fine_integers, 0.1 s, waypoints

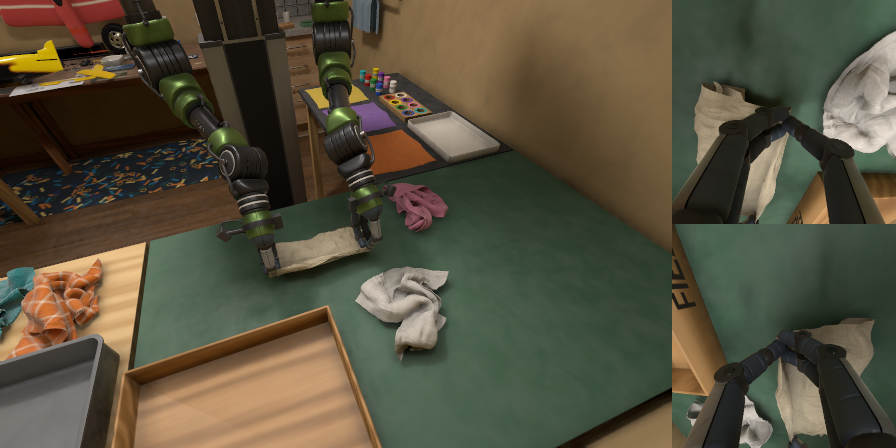R 537 -85 59, 18 0 -98, -98 0 -18, 0, tips 0 -6 145, 12 3 147, -12 3 146. L 536 148 55, 17 0 -98, 97 18 17, 0, tips 0 6 145, 12 -3 146, -12 -4 147. Base. Camera 986 -65 600, -68 21 -70, 32 95 -4
53663,-8461,5886,-21293,21291,-1874,0,0,-604,14536,1151,268,14736,-1152,312,14601,53617,14811,5480,19184,23096,1661,0,0,633,14534,1152,-345,14647,-1151,-384,14734,0,0,0

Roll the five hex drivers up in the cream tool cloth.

54085,-8570,3546,-21514,21550,-1495,0,0,2133,12825,1152,-2072,13386,-1151,-1703,13459,53979,15005,3342,19244,23276,1529,4,0,-2108,12824,1152,1753,13425,-1151,1969,13364,-4,-22,0
